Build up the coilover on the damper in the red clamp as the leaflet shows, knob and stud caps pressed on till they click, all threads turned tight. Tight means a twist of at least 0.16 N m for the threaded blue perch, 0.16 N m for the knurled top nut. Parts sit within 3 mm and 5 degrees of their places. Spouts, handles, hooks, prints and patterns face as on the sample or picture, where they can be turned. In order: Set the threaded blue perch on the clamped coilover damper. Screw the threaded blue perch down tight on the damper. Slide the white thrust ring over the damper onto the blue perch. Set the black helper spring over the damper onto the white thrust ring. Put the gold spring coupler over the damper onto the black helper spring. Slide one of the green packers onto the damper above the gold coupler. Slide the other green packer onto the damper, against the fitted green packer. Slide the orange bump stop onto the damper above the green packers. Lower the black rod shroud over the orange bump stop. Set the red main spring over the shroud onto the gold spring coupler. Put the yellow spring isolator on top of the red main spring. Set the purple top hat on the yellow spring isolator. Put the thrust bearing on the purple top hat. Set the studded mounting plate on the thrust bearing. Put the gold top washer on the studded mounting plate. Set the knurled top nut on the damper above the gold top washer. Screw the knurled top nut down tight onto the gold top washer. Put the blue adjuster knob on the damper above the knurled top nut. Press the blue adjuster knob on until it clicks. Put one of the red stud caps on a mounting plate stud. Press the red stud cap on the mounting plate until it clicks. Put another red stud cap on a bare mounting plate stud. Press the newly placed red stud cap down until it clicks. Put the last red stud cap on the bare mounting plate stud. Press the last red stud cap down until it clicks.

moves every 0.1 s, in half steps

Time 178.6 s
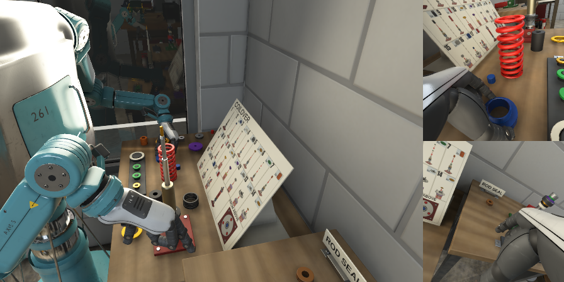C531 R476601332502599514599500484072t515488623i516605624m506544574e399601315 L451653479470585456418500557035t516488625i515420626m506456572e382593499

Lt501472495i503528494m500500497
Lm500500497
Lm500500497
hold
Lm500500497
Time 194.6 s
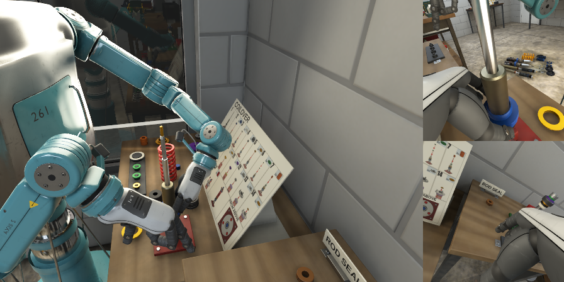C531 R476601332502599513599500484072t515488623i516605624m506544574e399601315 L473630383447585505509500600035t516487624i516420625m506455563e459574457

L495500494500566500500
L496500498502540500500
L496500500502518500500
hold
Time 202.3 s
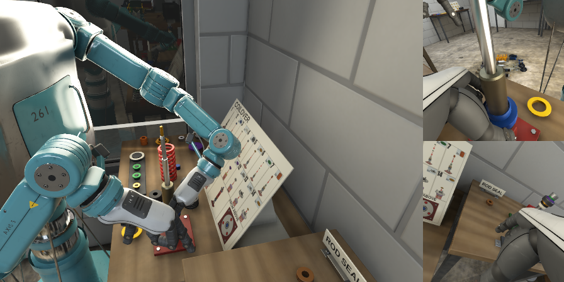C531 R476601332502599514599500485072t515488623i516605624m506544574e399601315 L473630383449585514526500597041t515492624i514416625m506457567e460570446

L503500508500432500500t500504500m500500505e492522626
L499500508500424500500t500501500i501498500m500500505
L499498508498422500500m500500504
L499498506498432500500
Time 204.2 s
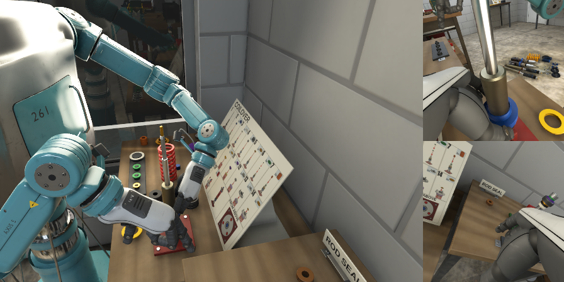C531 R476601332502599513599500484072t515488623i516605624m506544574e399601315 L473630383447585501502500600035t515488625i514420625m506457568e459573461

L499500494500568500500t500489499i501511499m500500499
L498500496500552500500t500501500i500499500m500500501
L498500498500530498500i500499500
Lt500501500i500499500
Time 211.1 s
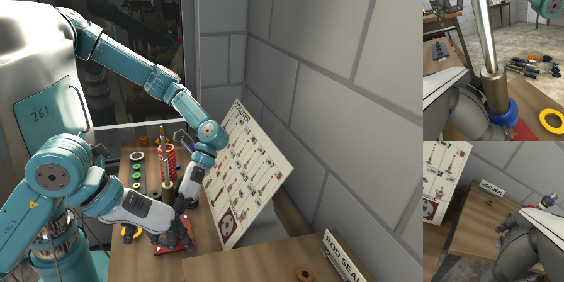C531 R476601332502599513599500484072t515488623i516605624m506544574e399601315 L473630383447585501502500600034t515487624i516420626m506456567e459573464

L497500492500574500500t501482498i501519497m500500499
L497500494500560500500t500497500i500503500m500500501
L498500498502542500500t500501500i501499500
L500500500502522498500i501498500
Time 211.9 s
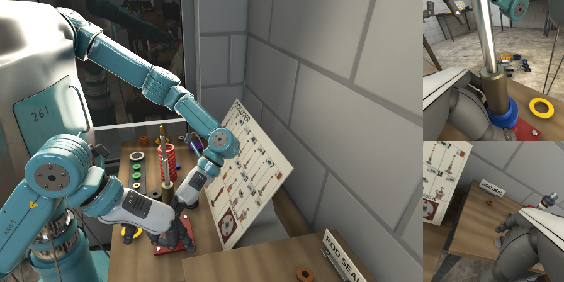C531 R476601332502599514599500484072t515488623i516605624m506544574e399601315 L473630383448585511521499598043t515493624i516414626m506456569e461569448

L501500510500426500500t499503500i499497500m500501505
L499500508500422500500m500500504
L497498508498426500500t500499500
L497498506498440500500i500501500
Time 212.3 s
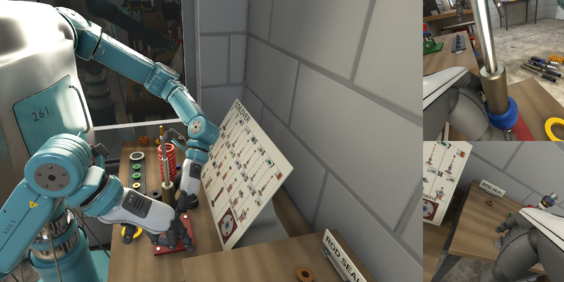C531 R476601332502599514599500485072t515488623i516605624m506544574e399602315 L473630384450585484468499595045t515494624i515412626m506456573e457573474

L498498502498458500500t500496500i500503500m500500501e487494550
L500500500498480500500t500496500i500504500
L500500500t500496500i500504500
Lt500496500i500504500
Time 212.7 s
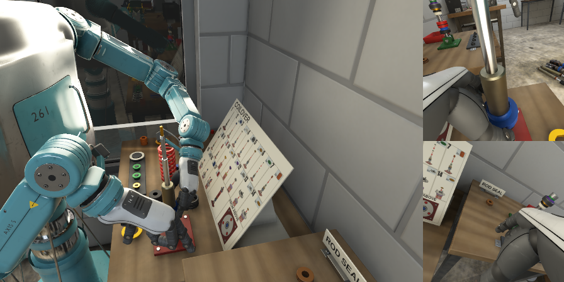C531 R476601332502599514599500484072t515488623i516605624m506544574e399602315 L473630384453585476455500589039t515490624i515417626m506456574e455573480

Lt500496500i500504500
Lt500496500i500500499
Lt501493500i501508500m500500499
Lt501482498i501519498m500500497
Lt502472495i503529495
Lm500500497
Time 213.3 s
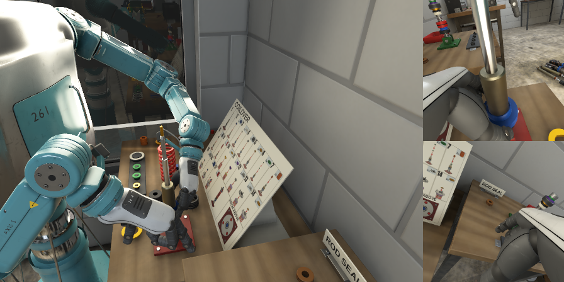C531 R476601332502599514599500484072t515488623i516605624m506544574e399602315 L473630384453585476456500590035t515487624i515419626m506456572e455573480

L500500500500506500500t502470494i503530493m500500497
L502500498500522500500m500500497
L502500496502540500500m500500497
L501502494502560500500
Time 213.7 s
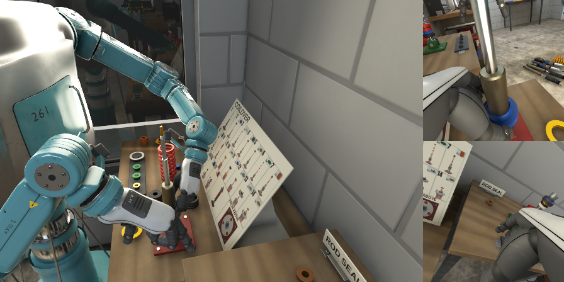C531 R476601332502599514599500484072t515488623i516605624m506544574e399602315 L473630384450585484470500595034t515487625i516419625m506456568e457573475

L501500492500572500500m500500497
L501500492500578500500
L499500494500574500500t501482497i501518497m500500499
L498500496500560500500t500497500i500503500m500500501
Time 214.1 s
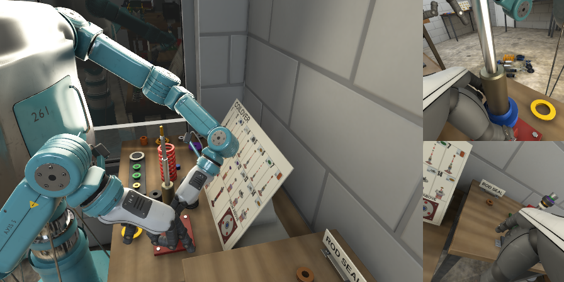C531 R476601332502599514599500484072t515488623i516605624m506544574e399602315 L473630383449585514527501596035t516487625i515419625m506456566e461570451

L498500498500542500500t500501500i500499500m500500502
Lt500501500i501499500
L500500502502500500500t500501500i501499500
L502502504502478498500t500502500i500498500
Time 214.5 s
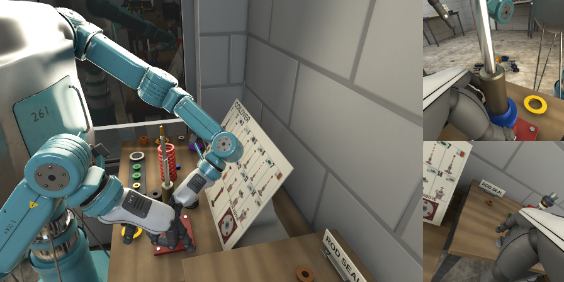C531 R476601332502599514599500484072t515488623i516605624m506544574e399602315 L473630383451585520537500593038t515489625i516417625m506456567e460567440

L502502504502458498500t500506500i500494500m500500502e506516590
L503500508500440500500t500505500i500494500m500500504
L501500508498428502500t500503500i500497500m500500505
L499500508498422500500i499501500m500500504
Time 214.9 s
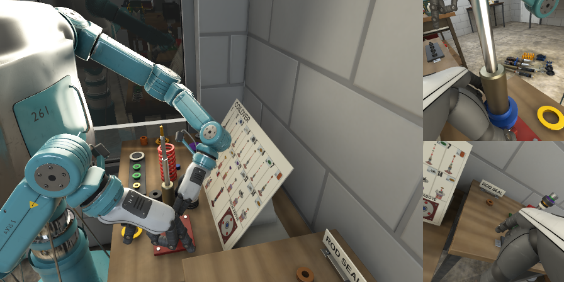C531 R476601332502599514599500485072t515488623i516605624m506544574e399601315 L473630384447585501500499600045t515494625i516411626m506456571e460572462

L499500508498426500500m500500503e476506607
L497498506498440500500
L496498502498458500500t500497500i500504500
L498498500498478502500t500496500i500504500
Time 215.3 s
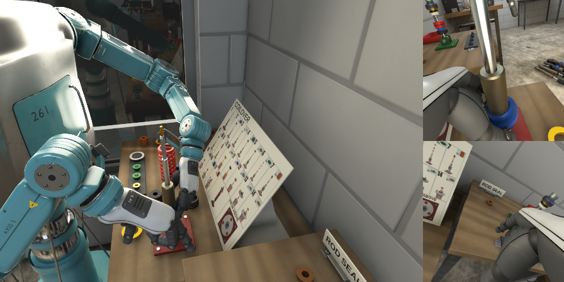C531 R476601332502599514599500484072t515488623i516605624m506544574e399601315 L472630384453585477456500590043t515493625i515415626m506457574e456572479

Li500504500
L502500500500500500500t500497500i500505500
Lt500497500i500505500
Lt500497500i500500499
Lt500497500i500499500
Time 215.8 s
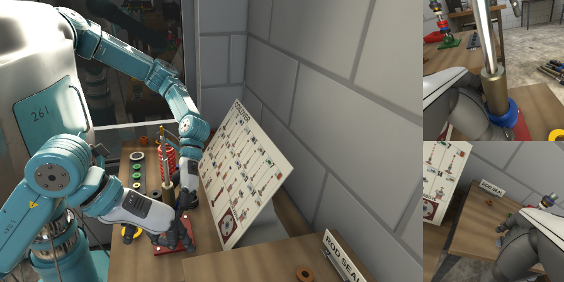C531 R476601332502599514599500484072t515488623i516605624m506544574e399601315 L473630384453585476455500589037t515489625i515418625m506457574e456572480

L500500500t500494500i501508500
Lt501483498i502520498m500500497
Lt502472495i503529494
L500500500500506500500t502472494i503528493m500500497
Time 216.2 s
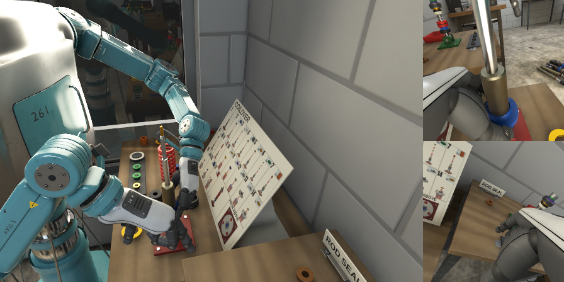C531 R476601332502599514599500484072t515488623i516605624m506544574e399601315 L473630384453585476456500590034t516487625i515420625m506456571e456572480

L500500498500522500500t502470494i503530493m500500497
L502502496502542500500m500500497
L501502494502560500500m500500497
L501500492500572500500m500500497
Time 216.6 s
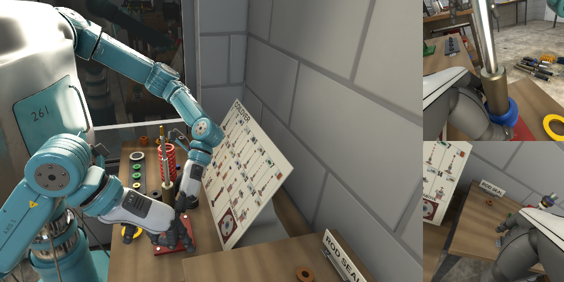C531 R476601332502599514599500484072t515488623i516605624m506544574e399601315 L473630384448585490481500598034t516487625i516420625m506456568e458572470

L499500492500578500500
L499500494500574500500t501482497i502519497
L498500496500560500500t500497500i500503500m500500501
L498500498500542500500t500501500i500499500m500500502
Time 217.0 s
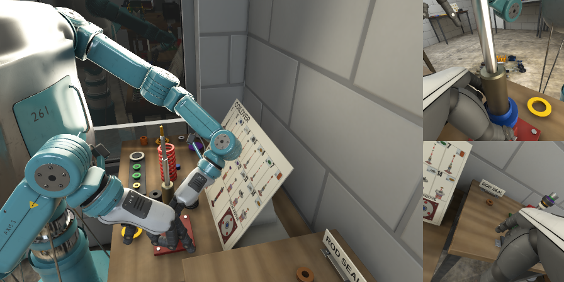C531 R476601332502599514599500484072t515488623i516605624m506544574e399601315 L473630383449585516531501595035t516488625i515420625m506456566e461569445

L500500500502522500500t500501500i500499500
L500502502502500498500t500502500i500499500
L502502504502478498500t500502500i500498500
L503502506500458500500t500506500i500494500m500500502e509518594
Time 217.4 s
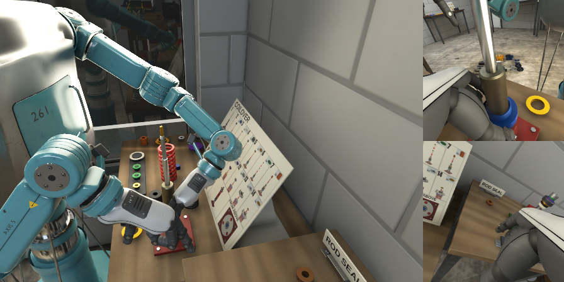C531 R476601332502599514599500484072t515488623i516605624m506544574e399601315 L473630383450585517530499595039t515490625i515416625m506456568e461568443

L501500508500438500500t500505500i500494500m500500504
L499500508498426500500t500503500i500497500m500500504
L499498508498422500500m500500504
L499500508498428500500i500501500
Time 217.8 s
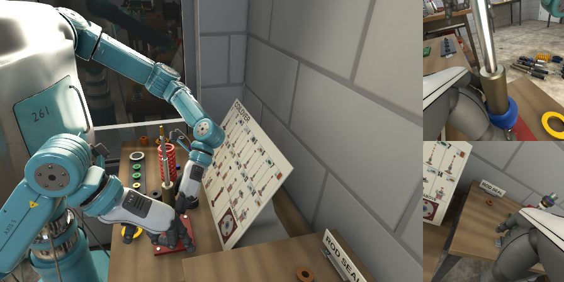C531 R476601333502599514599500485072t515488623i516605624m506544574e399602315 L473630384448585493486499599045t516494625i515412625m506457573e459572469

L499500506498440500500
L498498502498458502500t500497500i500504500e489492547
L498498500500478502500i500505500
L500500500500494500500t500497500
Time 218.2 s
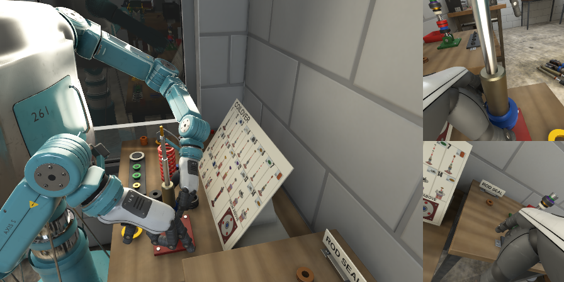C531 R476601332502599514599500484072t515488623i516605624m506544574e399602315 L473630384453585476455500589041t516492625i515416625m506457574e456571480

Lt500497500i500505500
Li500505500
Lt500497500i500499500
Lt500499500i500502500
Lt500488499i501513499m500500498
Lt501478497i502525496m500500497
Lt502472495i503530494m500500497
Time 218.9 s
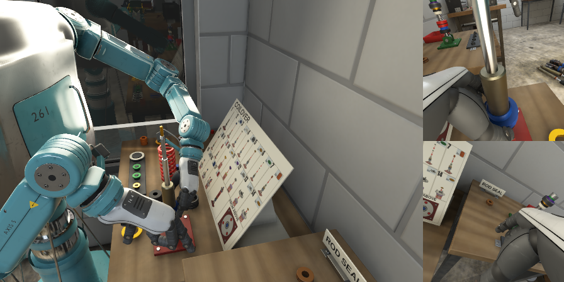C531 R476601332502599514599500484072t515488623i516605624m506544574e399602315 L473630384453585476455500589035t515488625i515420625m506456572e456572480

L500500500500506500500m500500497
L500500498500522500500t502470494i503531493m500500497
L500500496500542500500m500500497
L501502494502560500500m500500497
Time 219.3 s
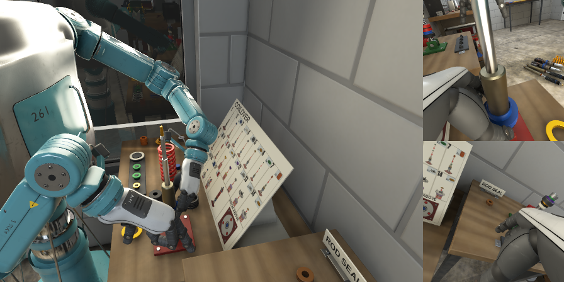C531 R476601332502599514599500484072t515488623i516605624m506544574e399602315 L473630384449585487475500597035t516487625i514420625m506456568e457572475

L501500492502572500500
L499502492500578500500m500500497
L499500494500574500500
L498500496502560500500
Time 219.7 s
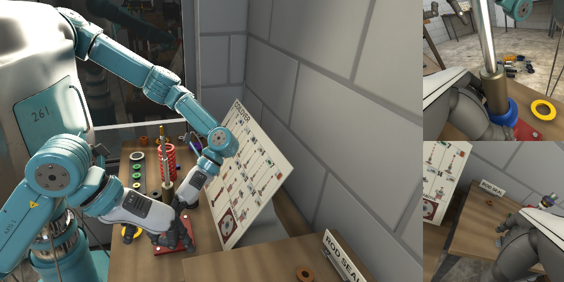C531 R476601332502599513599500484072t515488623i516605624m506544574e399602315 L473630383448585511522501598035t516488625i513420625m506456565e461570451

L498500498502542500500t501471494m500499498
L500500500502522500500
hold
hold
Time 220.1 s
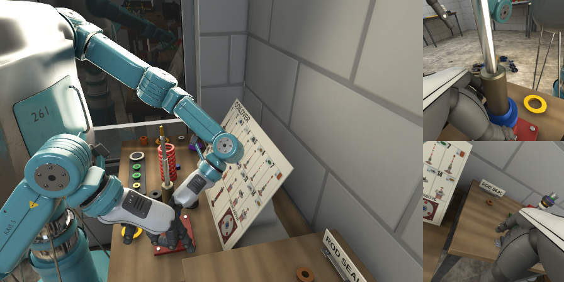C531 R476601332502599514599500484072t515488623i516605624m506544574e399602315 L473630383451585521541500591035t515487625i513420625m506455563e460567438

Lt501475496i504527495
Lt500490499i502511499
Lt500501500i500499500
Lt500501500
Lt500502500i500499500
Lt500502500i500499500
Lt500505500i500497500m500500501
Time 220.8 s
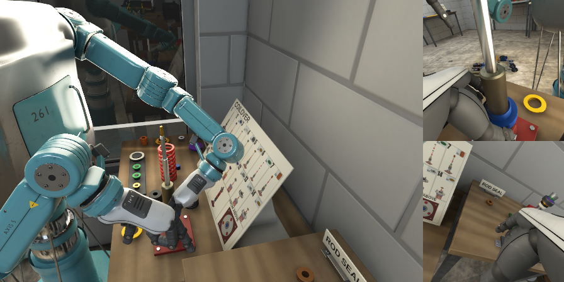C531 R476601332502599514599500484072t515488623i516605624m506544574e399602315 L473630383451585522541500591039t514490625i513416625m506455563e460567438

Lt501505500i501495500m500501505
Li502496500m500502507
Li502499500m500501507
L500500500500498500500t500500499m500500506
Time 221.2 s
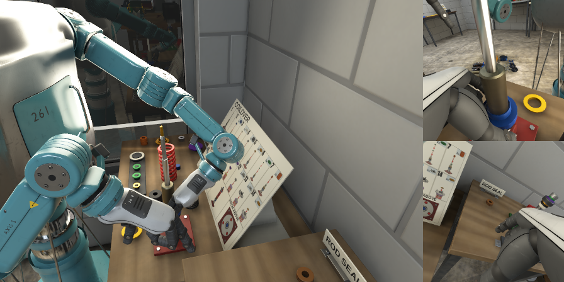C531 R476601332502599514599500484072t515488623i516605624m506544574e399602315 L473630383451585522540500591045t515494625i515412625m506457570e460567438

L500502500500486500500t499499500
L500502502500472500500t500499500
L501500506500454500500m500500501e505518600
L501500508500438500500
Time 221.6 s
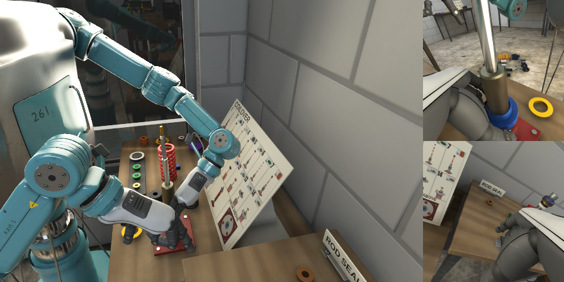C531 R476601332502599514599500484072t515488623i516605624m506544574e399602315 L473631383449585512522499597044t515494624i515413625m506457574e461569450

L501500508498430500500
L499500508498430500500
L497498506498440500500e482502587
L496498504498452500500t500499500i500502500
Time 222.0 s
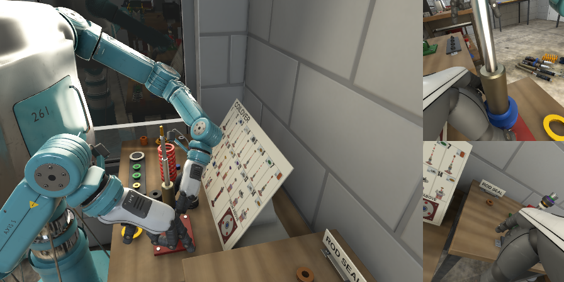C531 R476601333502599514599500485072t515488623i516605624m506544574e399602315 L473631384449585487475500597044t515494624i515413625m506457574e458572473

L498498500498472500500t500496500i500505500
Li500505500
Lt500496500i500505500
Lt500496500i500505500
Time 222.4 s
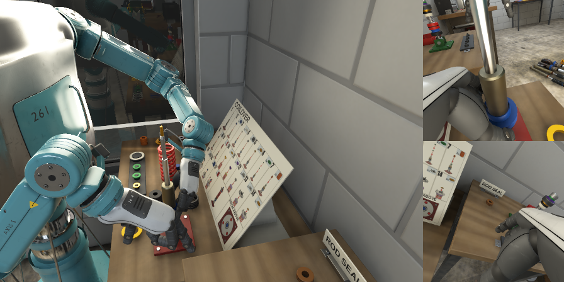C531 R476601332502599514599500484072t515488623i516605624m506544574e399601315 L472630384451585480463500593037t515490624i515418625m506457574e457572478

Lt500496500i500505500
Lt500498500i500503500
Lt500487499i501514499m500500498
Lt501476496i502524495m500500497
Lt502471495i503529494m500500497
Lt502470494i503530493m500500497
L502500500500512500500m500500497
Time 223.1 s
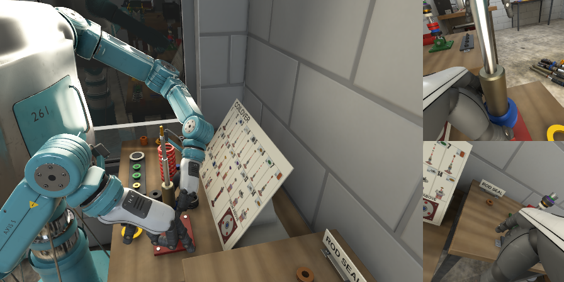C531 R476601332502599514599500484072t515488623i516605624m506544574e399601315 L472630384451585480464500593034t515487624i515421625m506457570e457572477

L502500498500528500500m500500497
L504502496502546500500m500500497
L504502496502562500500
L501502494500570500500m500500497
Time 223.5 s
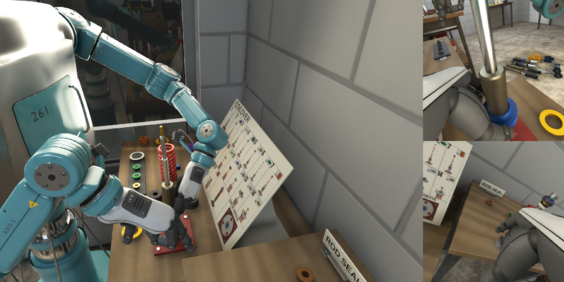C531 R476601332502599514599500484072t515488623i516605624m506544574e399601315 L473630383447585500500500600034t516487625i515421625m507457567e460572465

L501502494500570500500t500474495i503526495
L499500494502560500500t500489499i501511499m500500499
L500500496502548498500t500501500i500499500m500500502
L500500498502528498500t500501500
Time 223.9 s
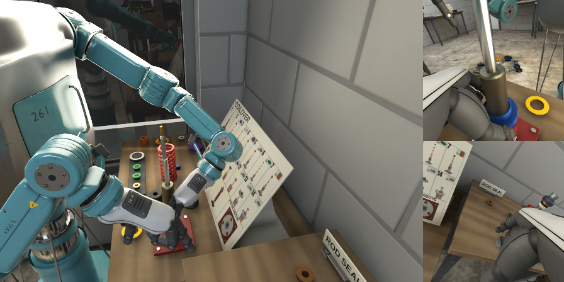C531 R476601332502599514599500484072t515488623i516605624m506544574e399601315 L472630383451585520538501592036t517489625i515419625m507457566e461568442

Lt500502500i500499500
L502500502500490500500t500502500i500499500
L502500504500472500500t499504500i500496500
L503502506500452500500t499505500i500493500m500500504e505516602
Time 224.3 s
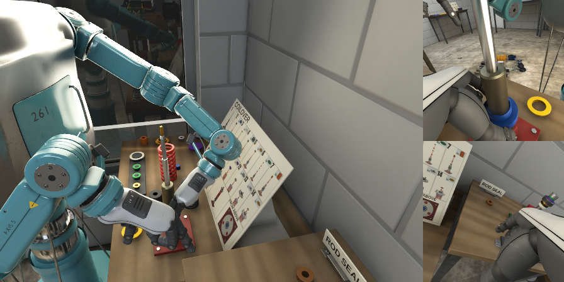C531 R476601332502599514599500484072t515488623i516605624m506544574e399601315 L473630383449585515527500596041t516492625i514416625m506457567e461568445

L501502508500438500500i500495500m500500505
L499500508500430500500t499502500i500498500m500500505
L499498506500430500500i501501500m500500504
L499498506498440500500t500499500
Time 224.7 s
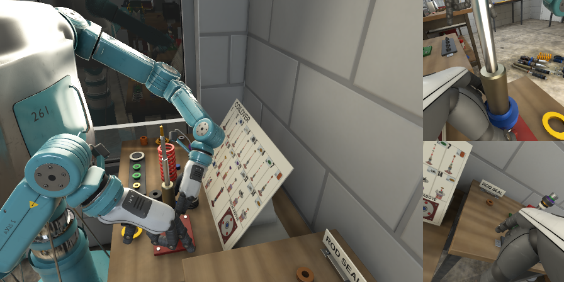C531 R476601332502599514599500485072t515488623i516605624m506544574e399601315 L473631384449585490479499598045t515495625i515412625m506457573e459571469

L496498504498452502500t500499500
L498498502498472502500t500496500i500505500
L498500500498490500500
Li500505500
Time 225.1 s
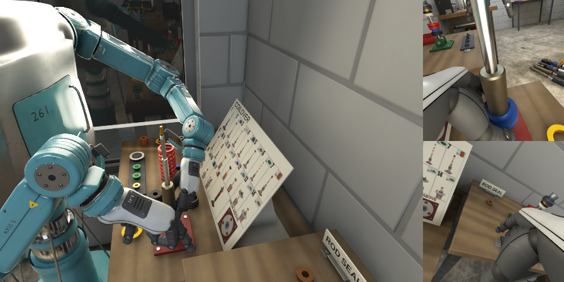C531 R476601332502599514599500484072t515488623i516605624m506544574e399601315 L473630384451585480463500593040t515491625i515417625m506457574e457572477

L500500500500500500500t500497500i500505500
Lt500497500i500501500
Lt500497500
Lt500494500i500508500
Lt501483498i502520497m500500497
Lt502473495i503530494
Lt502472495m500500497
L500500500500512500500t502471494i503531493m500500497
